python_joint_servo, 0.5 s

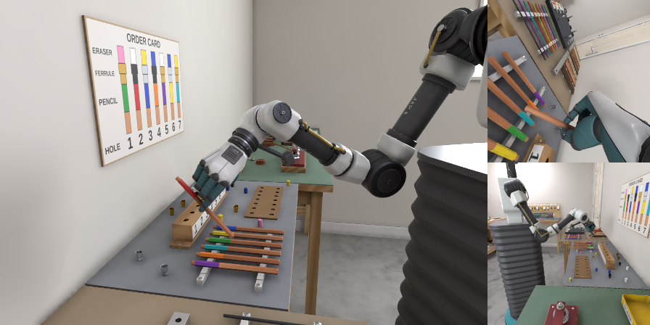R joints 19 9 105 32 -76 -68, 565 -215 994, 53 -17 -83, 43 90 8, 0, tips 15 36 124, 16 57 126, 6 44 67, -10 41 59, -22 41 54. Torso joints 439. Base. Camera 612 414 1254, -20 -95 -26, -98 21 -1
arm.servo_j([0.332, 0.149, 1.839, 0.560, -1.335, -1.184])
arm.gripper.move(0.000)
arm.move_thumb(0.015, 0.036, 0.124)
arm.move_index(0.016, 0.057, 0.126)
arm.move_middle(0.006, 0.044, 0.067)
arm.move_ring(-0.010, 0.041, 0.059)
arm.move_little(-0.022, 0.041, 0.054)
torso.move(0.439)
base.move(0.000, 0.000, 0.000)

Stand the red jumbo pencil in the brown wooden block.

arm.servo_j([0.217, 0.189, 1.928, 0.417, -1.043, -1.320])
arm.move_thumb(0.015, 0.041, 0.123)
arm.move_index(0.017, 0.052, 0.124)
arm.move_middle(0.006, 0.044, 0.066)
arm.move_ring(-0.010, 0.042, 0.059)
arm.move_little(-0.021, 0.041, 0.054)
